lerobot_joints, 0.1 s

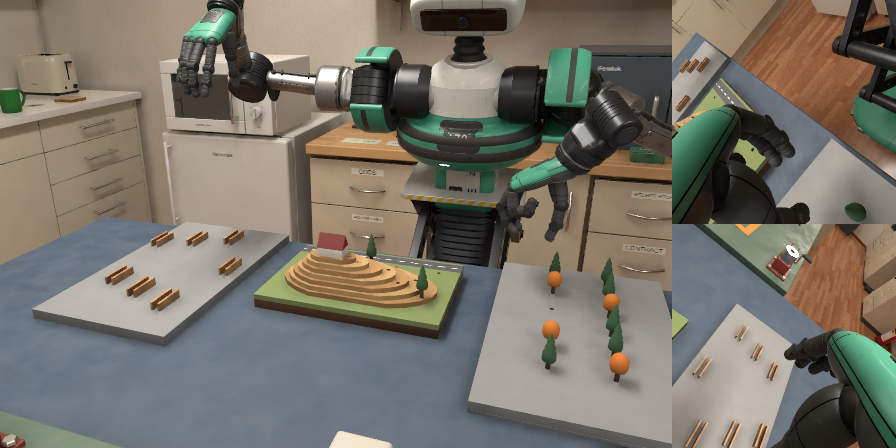R joints 119 86 -65 110 -89 97 -156, 431 -392 323, 0 0 -100, 100 0 0, 96, tips 15 -12 123, 21 106 124, 4 106 125, -13 107 122, -28 104 102. L joints 65 56 -43 108 110 -95 -60, 421 174 107, 0 0 -100, 34 94 0, 42, tips 15 -18 124, 24 -75 125, 6 -75 125, -10 -40 66, -21 -39 59. Torso joints 200. Base. Camera 1365 198 453, -87 -34 -35, -36 93 -2
{"right_j1.pos": 119.5, "right_j2.pos": 86.0, "right_j3.pos": -65.5, "right_j4.pos": 110.0, "right_j5.pos": -89.0, "right_j6.pos": 96.6, "right_j7.pos": -156.4, "right_grip.pos": 100, "right_thumb_x.pos": 15.0, "right_thumb_y.pos": -12.0, "right_thumb_z.pos": 123.1, "right_index_x.pos": 21.1, "right_index_y.pos": 105.7, "right_index_z.pos": 124.2, "right_middle_x.pos": 4.0, "right_middle_y.pos": 106.3, "right_middle_z.pos": 125.3, "right_ring_x.pos": -12.5, "right_ring_y.pos": 106.7, "right_ring_z.pos": 121.6, "right_little_x.pos": -28.1, "right_little_y.pos": 104.4, "right_little_z.pos": 102.2, "left_j1.pos": 65.3, "left_j2.pos": 55.8, "left_j3.pos": -42.6, "left_j4.pos": 108.3, "left_j5.pos": 110.4, "left_j6.pos": -94.8, "left_j7.pos": -59.6, "left_grip.pos": 44, "left_thumb_x.pos": 14.7, "left_thumb_y.pos": -17.9, "left_thumb_z.pos": 124.1, "left_index_x.pos": 24.1, "left_index_y.pos": -75.3, "left_index_z.pos": 125.1, "left_middle_x.pos": 6.4, "left_middle_y.pos": -74.9, "left_middle_z.pos": 125.0, "left_ring_x.pos": -10.1, "left_ring_y.pos": -40.0, "left_ring_z.pos": 66.4, "left_little_x.pos": -21.4, "left_little_y.pos": -39.1, "left_little_z.pos": 59.3, "t1.pos": 199.5, "forward.pos": 0.0, "left.pos": 0.0, "turn_left.pos": 0.0}

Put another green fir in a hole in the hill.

{"right_j1.pos": 119.2, "right_j2.pos": 86.2, "right_j3.pos": -65.8, "right_j4.pos": 110.1, "right_j5.pos": -89.2, "right_j6.pos": 96.3, "right_j7.pos": -156.5, "right_grip.pos": 100, "right_thumb_x.pos": 14.9, "right_thumb_y.pos": -12.0, "right_thumb_z.pos": 123.1, "right_index_x.pos": 21.1, "right_index_y.pos": 105.6, "right_index_z.pos": 124.3, "right_middle_x.pos": 3.9, "right_middle_y.pos": 106.3, "right_middle_z.pos": 125.3, "right_ring_x.pos": -12.6, "right_ring_y.pos": 106.7, "right_ring_z.pos": 121.6, "right_little_x.pos": -28.1, "right_little_y.pos": 104.3, "right_little_z.pos": 102.2, "left_j1.pos": 60.8, "left_j2.pos": 62.8, "left_j3.pos": -42.0, "left_j4.pos": 109.1, "left_j5.pos": 112.6, "left_j6.pos": -93.2, "left_j7.pos": -66.3, "left_grip.pos": 44, "left_thumb_x.pos": 14.8, "left_thumb_y.pos": -17.8, "left_thumb_z.pos": 124.1, "left_index_x.pos": 24.1, "left_index_y.pos": -75.3, "left_index_z.pos": 125.1, "left_middle_x.pos": 6.4, "left_middle_y.pos": -74.9, "left_middle_z.pos": 124.9, "left_ring_x.pos": -10.1, "left_ring_y.pos": -39.9, "left_ring_z.pos": 66.4, "left_little_x.pos": -21.1, "left_little_y.pos": -39.2, "left_little_z.pos": 59.3, "t1.pos": 201.2, "forward.pos": 0.0, "left.pos": 0.0, "turn_left.pos": 0.0}
